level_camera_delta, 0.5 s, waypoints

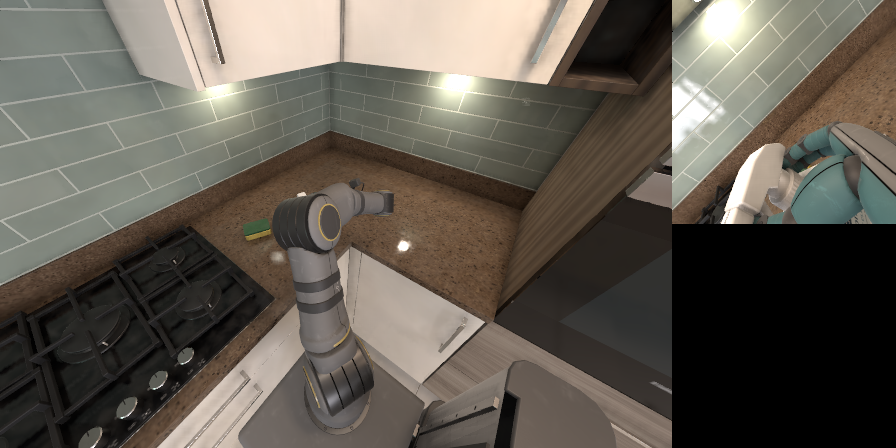R -85 408 523, -94 10 -34, -31 24 92, 48, tips 12 11 105, 17 68 106, 3 74 105. Base. Head -52 43. Camera 619, 0 68 73, 100 0 0

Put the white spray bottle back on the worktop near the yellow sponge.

R502522501498502504485t502511499i501496500m500493499 B500500500 E501500
